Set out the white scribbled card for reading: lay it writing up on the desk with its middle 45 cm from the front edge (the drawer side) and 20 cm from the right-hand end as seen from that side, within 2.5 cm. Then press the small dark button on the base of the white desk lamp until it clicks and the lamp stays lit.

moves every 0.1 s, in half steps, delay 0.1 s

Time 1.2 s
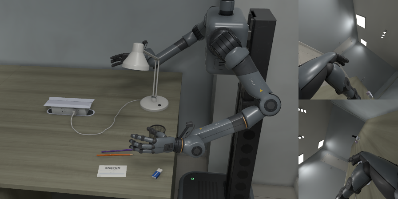C529 R458687713474482405404512524096t517487622i529606624m506607625r482607621e576661754 L491693535416492554552519583096t517513622i529394624m506393625r482393621e621674560

hold
Lm500502500
Lm500519499r501511502
Lm500544486r504542495
Li500501500m500555464r505563468
Lm500542457r504552450
L500500500r501525456
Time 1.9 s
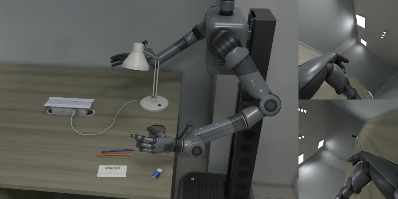C529 R458687712474482405404512524096t517487622i529606624m506607625r482607621e576661754 L491693535416492554552519583076t517513622i529395624m506446601r487448604e621674560

Lm500505486
Lm500502493r500501493
Lm500500495r500499495
hold
L498498496500498502500
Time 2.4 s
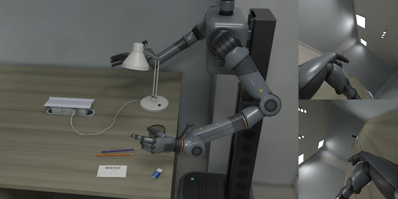C529 R458687713474482405404512524096t517487622i529606624m506607625r482607621e576661754 L491693535416492554552519583071t517513622i529395624m506456576r487460568e621674560

L496496492498494504500e496504502
L495496488496490508500e492506502
L493494484496488510500e488510505
L491494478496484510500e486514507
L491494472493478512500e484516509
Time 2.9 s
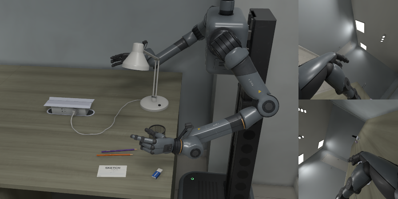C529 R458687713474482405404512524096t517487622i529606624m506607625r482607621e576661754 L489692532413489548544524586071t517513622i529395624m506456575r487460567e619675560

L489496467493472512500e479520511
L488500463493468512500e475520513
L488502461494464510500e471522513
L488510457496460506500e471522515
L488520459498456500500e469524517
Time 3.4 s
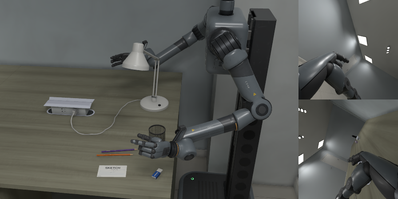C529 R458687713474482405404512524096t517487622i529606624m506607625r482607621e576661754 L486691521404481522515533593071t517513622i529395624m506456575r487460567e613680563

L486526461500454496500e465524518
L484534465504454490500e463524520
L483544471509454482500e463522520
L481554479513456477500e461520522
L478562491517460471500e461520522
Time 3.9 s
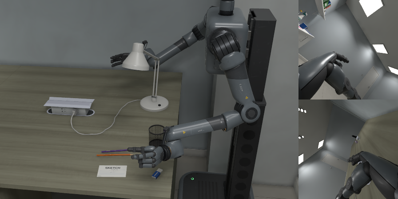C529 R458687713474482405404512524096t517487622i529606624m506607625r482607621e576661754 L482701510403490480478529593071t517513622i529395624m506456575r487460567e604687567

L474568503522466465500e461518522
L471570515526474461500e461516520
L469570529530482457500e463512520
L466568542530490457500e463512520
L463564554530498457500
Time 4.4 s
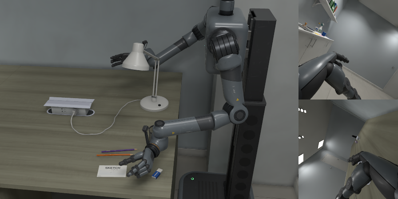C529 R458687713474482405404512524096t517487622i529606624m506607625r482607621e576661754 L474721513414529459463519591071t517513622i529395624m506456575r487460567e593691573

L463558562532506459500
L463548568532512463500e469506517
L467538571528516467500e471504519
L469530571525518471500e473504517
L471522565523520475500e477504511
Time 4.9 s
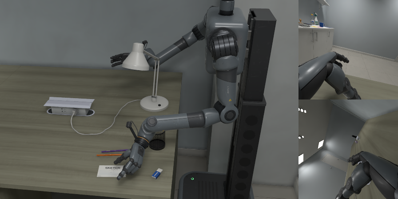C529 R458687713474482405404512524096t517487622i529606624m506607625r482607621e576661754 L465735531427565478475505597071t517513622i529395624m506456575r487460567e583693578

L473514559519520481500e482502509
L480508551515518485500e486502507
L486506539513514489500e490500506
L489502528508510494500e492500504
L495502514
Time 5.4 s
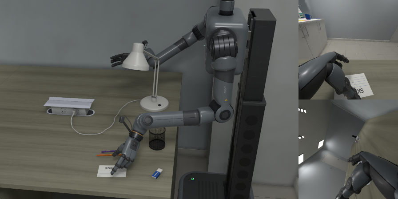C529 R458687713474482405404512524096t517487622i529606624m506607625r482607621e576661754 L459739546436577499490493599071t517513622i529395624m506456575r487460567e579694581

L500502504502502498500
hold
hold
L498510502t500499500i500503501
L496522506500502502500t500494502i499510502e499500486
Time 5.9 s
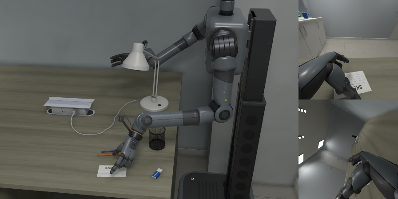C529 R458687712474482405404512524096t517487622i529606624m506607625r482607621e576661754 L459739547437578501492492599071t517513622i529395624m506456575r487460567e578694581

L496532506t500489502e499498470
L498536502500502500500t500493501e498498464
L500532500500502500500t500496500i500503500e497498470
L500526500500502500500t500499500i500502500e497498478
L500520500t500488502i499512501m500500498r500500498e497496482
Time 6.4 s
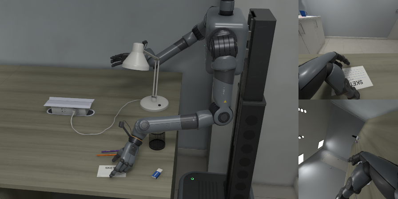C529 R458687712474482405404512524096t517487622i529606624m506607625r482607621e576661754 L458748548437577502493492599056t517504624i528406625m506456575r487460567e577694574

L500512502t500497500i500501500m500500499r500500499e499496484
Lt500490501i499509501m500500498r500500498
Lt500489500i499511500m500500497r500500497
Lt500491500i499510500
L502508500t500495500i500506500m500500497r500500497
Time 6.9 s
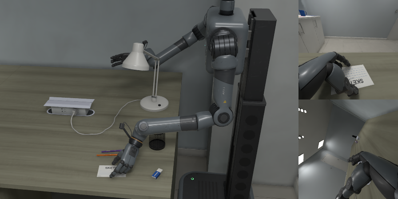C529 R458687713474482405404512524096t517487622i529606624m506607625r482607621e576661754 L458749548436577502494492600041t518493625i527414626m506456572r487460564e576693571

Lt499495499i500505499m500500497r500500497
Lt499493499i500507499m500500497
L500506500t499492499i499508499m500500497r500500497
Lt499489499i499511499m500500497
Lt499489499i499511499m500500497r500499497
Lm500500497
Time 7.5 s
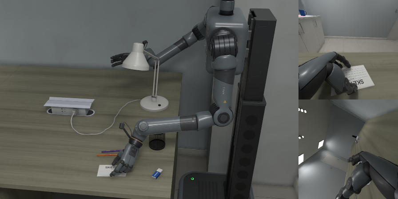C529 R458687713474482405404512524096t517487622i529606624m506607625r482607621e576661754 L458749548436577502494492599034t518489624i527419625m506456567r487460559e576693571

Lm500499498
Lm500499498r500499499
hold
hold
L500490504e503498486
L499476512e501496476
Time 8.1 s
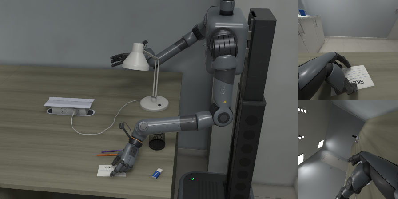C529 R458687713474482405404512524096t517487622i529606624m506607625r482607621e576661754 L458749548437577502494492599035t518488624i527419625m506455563r487458557e576693571

L497464528500498500500e499496482
L496462550e493498488
L495466574502498498500e488502507
L496472592502498498500e485506531
L497478602e481504529
